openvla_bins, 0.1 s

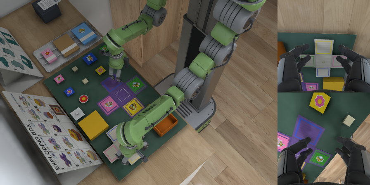R -92 -102 1366, 4 46 89, 35 -84 42, 68, tips 19 -42 147, 18 42 147, -18 42 147, -18 -42 147. L -26 254 1170, 3 46 89, -77 58 -27, 76, tips 18 46 147, 18 -46 147, -18 -46 147, -18 46 147. Base. Camera 2085, -3 -46 -89

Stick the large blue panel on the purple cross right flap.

116 122 131 129 144 160 139 128 128 128 128 128 128 128 128 128 128 128 128 128 128 128 128 128 128 153 128 128 128 128 128 128 128 128 128 128 128 128 128 128 128
